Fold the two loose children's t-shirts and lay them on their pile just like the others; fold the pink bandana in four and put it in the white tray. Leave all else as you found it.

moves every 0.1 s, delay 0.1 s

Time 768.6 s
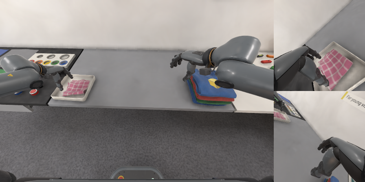C550 R548578344490597521455477586068t516505624i527589625m506589625r484589621e626539246 L398608354500600505488505401051t517500625i528407626m506456574r487460566e373533245 E500550

L505500495501498500500t500493499i499509499
L505500495501497500500t500493500i500506500
L506500495t500491500i499510500m500500498r500500498
L506501494500498500500t500499500i500502500m500500499r500499500
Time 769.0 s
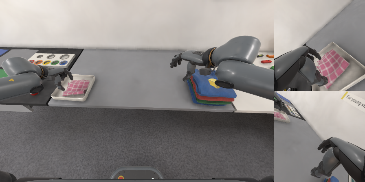C550 R548578344490597521455477586068t516505624i527589625m506589625r484589621e626539247 L401607352500600505491505401041t517493624i527414625m506456575r487460567e373532244 E500550

L506502494500498500500t500496500i500505500m500501500r500500501
L506502494500498500500t500499500i500505500m500500501r500500501
L506502494500497500500t500495500i500505500
L506503494t500491500i500505500
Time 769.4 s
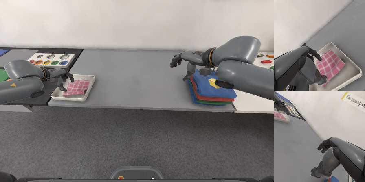C550 R548578344490597521455477586068t516505624i527589625m506589625r484589621e626539247 L403608350500600506494506400033t517488624i526421625m506457575r487460567e373531242 E500550

L505504494499498500500t500490500i500505500
L504505495499498500500t500492500i500505500
L504506496500498499500t500497500i500505500
L502507497500498499500t500496500i500505500
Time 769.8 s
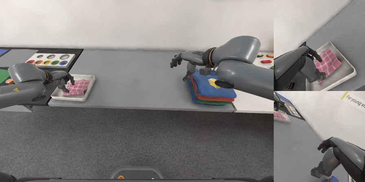C550 R548578344490597521455477586068t516505624i527589625m506589625r484589621e626538247 L405610347500600505498505400020t517479624i526427625m506456575r487460567e373531242 E500550

L501508498500499500500t500494499i499507499m500500499r500500499
L500509499t500498500i500502500m500500499r500500499
L500508500t500493498i499507498
L500505500t500501500i500499500m500500501r500500501
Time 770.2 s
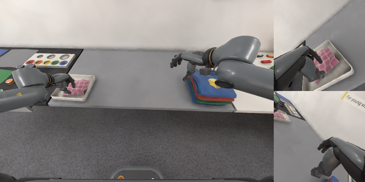C550 R548578344490597521455477586068t516505624i527589625m506589625r484589621e626538247 L406614347500600505499505400014t517475624i525433625m506456574r487460566e373532242 E500550

Lt500501500m500500501r500500501
Li500497501
hold
hold
L500501500501500500500
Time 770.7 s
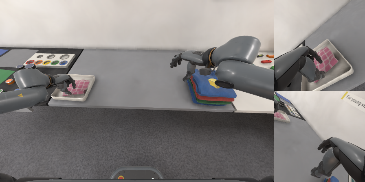C550 R548578344490597521455477586068t516505624i527589625m506589625r484589621e626538247 L406615347500600505499505400014t517475623i525432625m506456575r487460567e373533243 E500550

L500503500
L500505499501500500500
L500505500502500500500
L500506500502499500500
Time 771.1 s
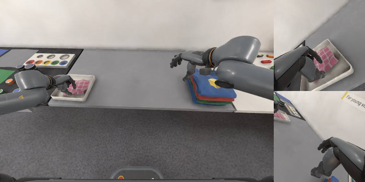C550 R548578344490597521455477586068t516505624i527589625m506589625r484589621e626538247 L406616347500600506499506400014t517475623i525432625m506456575r487460567e373534242 E500550

L500506499502500500500
L500505499502500500500
L500505500
L500504500501500500500
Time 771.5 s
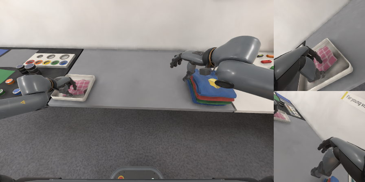C550 R548578344490597521455477586068t516505624i527589625m506589625r484589621e626538247 L406618346500600509499509400014t517475623i525432625m506456575r487460567e373535242 E500550

L500503500
L500501500501500500500
hold
hold
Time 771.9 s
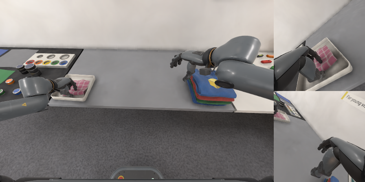C550 R548578344490597521455477586068t516505624i527589625m506589625r484589621e626538246 L406619347500599510499510401014t517475623i525432625m506456575r487460567e372536242 E500550

L499500501494502500500t500499500i500501500
L499500501489504500500t500496499i500503499
L501500500492503500500t501485496i499514496m500500498r500500498
L501499499497501500500t500496500i500504500m500500499r500500499
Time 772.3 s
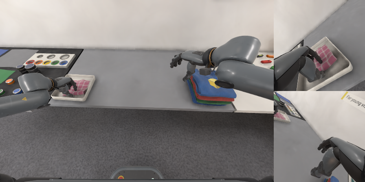C550 R548578344490597521455476586068t516505624i527589625m506589625r484589621e626538247 L406620347500600503497503400013t517474623i525433625m506456575r487460567e373536244 E500550

L501499498m500500501
L500499498t499503502i500498502m500500501r500500501
Lt500499501i500502501
L500500499t500497500i500504500
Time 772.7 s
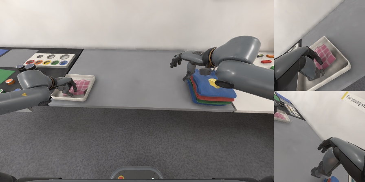C550 R548578344490597521455476586068t516505624i527589625m506589625r484589621e626538247 L406619346500600500496500400006t517469623i525438625m506456575r487460566e373536244 E500550

Lt500495500i500505500
L500500498i500505500
Lt500496500i500505500
Lt500496500i500505500
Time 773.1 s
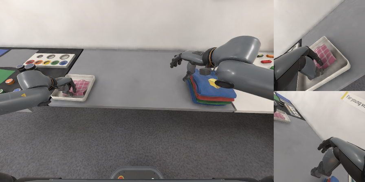C550 R548578344490597521455477586068t516505624i527589625m506589625r484589621e626538247 L406619345500600500496500400000t517466623i524442625m506456575r487460567e373535244 E500550

Lt500496500i499506500
Lt500495500i500506499
Lt500494500i499507499
Lt500493499
